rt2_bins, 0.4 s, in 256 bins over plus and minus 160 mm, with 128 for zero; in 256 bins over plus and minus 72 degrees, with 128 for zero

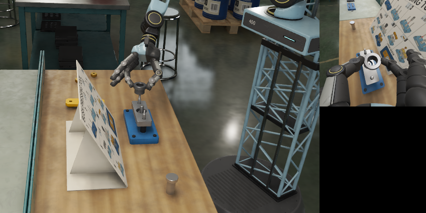R 699 -80 185, 53 60 -60, 75 -66 0, 43, tips 0 -35 176, 30 100 175, 0 31 178, -30 107 171. Camera 1528 1166 928, -52 -70 -49, -83 56 9

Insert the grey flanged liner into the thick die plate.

0 129 142 107 128 127 136 208 128 128 128 128 128 128 128 128 128 128 128 128
